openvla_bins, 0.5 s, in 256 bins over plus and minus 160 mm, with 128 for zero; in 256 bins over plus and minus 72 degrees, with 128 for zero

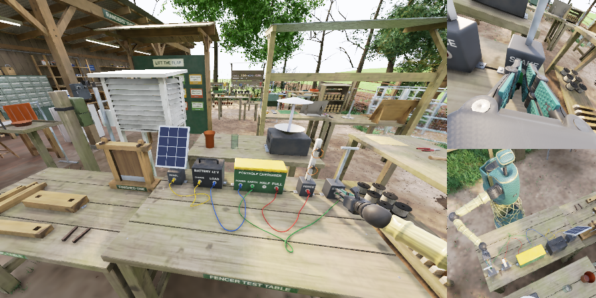R 643 249 817, 15 -7 99, 99 7 -15, 13. Head -10 26. Camera 656, 0 -90 -44

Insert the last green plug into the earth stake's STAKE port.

130 124 137 128 128 128 0 128 128
